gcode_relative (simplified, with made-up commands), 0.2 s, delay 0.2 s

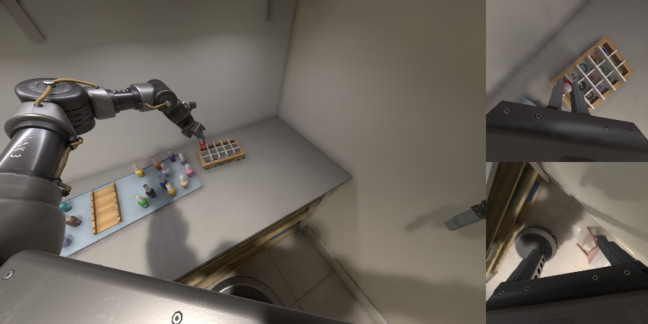R 364 -518 229, 0 0 -100, 0 -100 0, 110. L 702 323 118, 41 -14 -90, -34 -94 0, 15. Base. Head 10 48. Camera 128 14 619, 66 12 -74, 17 -98 0

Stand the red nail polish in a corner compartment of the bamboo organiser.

T2 G91 G1 X0.5 Y0.1 Z-10.9 A0.0 B0.0 C0.0 S0.0
